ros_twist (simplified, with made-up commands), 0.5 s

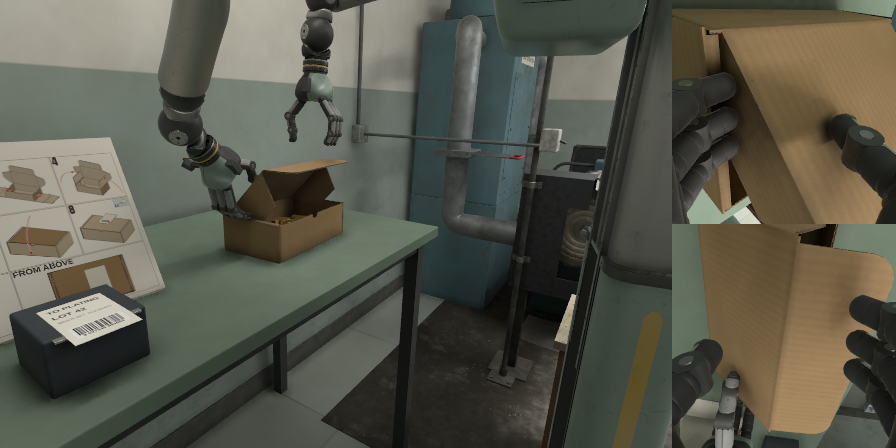R 533 -210 254, 1 8 -100, -100 -6 -2, 80, tips 0 -50 145, 23 48 147, 0 48 146, -23 48 147. L 612 -47 127, -11 -70 -71, -9 -70 71, 59, tips 0 39 145, 23 -38 147, 0 -38 147, -23 -38 147. Base. Camera 75 722 336, 37 -89 -28, -92 -39 2

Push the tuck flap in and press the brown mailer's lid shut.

right_twist: {linear: {x: 0.012, y: 0.152, z: -0.036}, angular: {x: -0.13, y: 0.04, z: -0.30}}
right_gripper: {position: 0.080}
right_thumb: {thumb_x: 0.000, thumb_y: 0.000, thumb_z: 0.000}
right_index: {index_x: 0.000, index_y: 0.000, index_z: 0.000}
right_middle: {middle_x: 0.000, middle_y: 0.000, middle_z: 0.000}
right_ring: {ring_x: 0.000, ring_y: 0.000, ring_z: 0.000}
left_twist: {linear: {x: 0.000, y: 0.003, z: 0.000}, angular: {x: 0.00, y: 0.00, z: 0.00}}
left_gripper: {position: 0.060}
left_thumb: {thumb_x: 0.000, thumb_y: 0.002, thumb_z: -0.002}
left_index: {index_x: 0.000, index_y: 0.000, index_z: 0.000}
left_middle: {middle_x: 0.000, middle_y: -0.002, middle_z: 0.000}
left_ring: {ring_x: 0.000, ring_y: 0.000, ring_z: 0.000}
cmd_vel: {linear: {x: 0.000, y: 0.000}, angular: {z: 0.000}}
